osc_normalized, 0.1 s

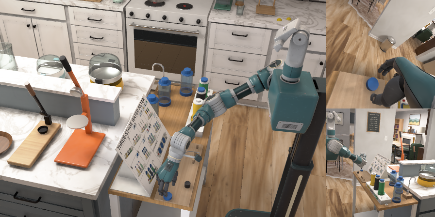R 519 297 923, 0 0 -100, 45 89 0, 57, tips 15 11 125, 23 82 125, 6 82 125, -10 41 66, -22 39 59. Base. Camera 416 1377 2185, 10 -79 -60, -99 -14 2

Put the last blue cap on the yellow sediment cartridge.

[0.005, 0.004, -0.033, 0.000, 0.000, 0.000, -0.18, 0.000, 0.000, 0.000, 0.000, 0.000, 0.000, 0.000, 0.000, 0.000, 0.000, 0.000, 0.000, 0.000, 0.000, 0.000, 0.000, 0.000, 0.000]
